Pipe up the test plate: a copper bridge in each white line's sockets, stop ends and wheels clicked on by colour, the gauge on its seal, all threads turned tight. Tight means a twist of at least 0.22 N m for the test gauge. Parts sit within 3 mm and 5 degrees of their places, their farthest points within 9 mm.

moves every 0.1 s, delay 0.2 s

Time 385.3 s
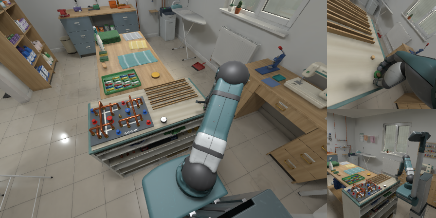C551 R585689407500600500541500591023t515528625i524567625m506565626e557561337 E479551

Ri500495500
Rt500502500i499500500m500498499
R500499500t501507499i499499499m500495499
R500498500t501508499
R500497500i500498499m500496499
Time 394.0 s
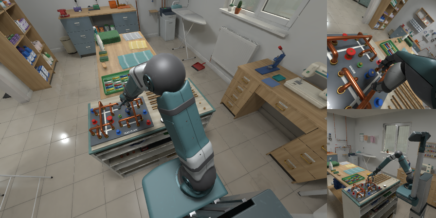C551 R444655384500600500441500580054t515513624i524582625m506582625e502541312 E479551

R567518496499513499500
R567519496499513499500
R566520497500514499500
R561522497500513499500
R553524497500512499500
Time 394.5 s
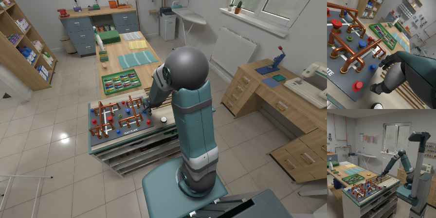C551 R478664380499600500460500592059t515510624i524584625m506584625e513538311 E479551

R538523499500509499500
R524520500500505499500
R513514500
R506508500500501500500
R503504500
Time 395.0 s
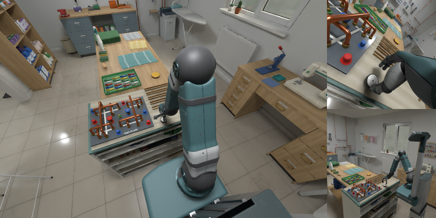C551 R500675378500600500477500597059t515510624i524584625m506584625e518541319 E479551

R501501501
hold
hold
hold
R499503499
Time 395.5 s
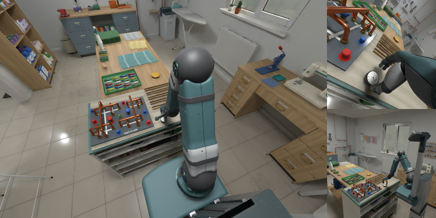C551 R502678378500600500478500598059t515510624i524584625m506584625e518542321 E479551

R499506498500499500500
R499511498
R499514499t500506500i500495500m500496500
R499514500
R500512500t500505500i500495500m500496500
R500509499t500504500i500495500m500496500
